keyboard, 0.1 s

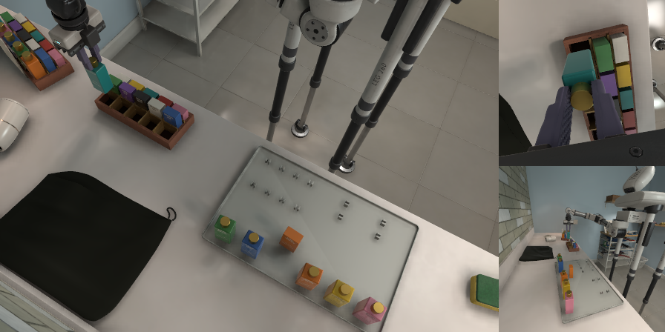R -340 714 648, 0 100 0, 51 0 86, 21. Base. Camera 901, 5 89 46, 100 -5 0

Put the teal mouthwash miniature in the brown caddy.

> f10 x21
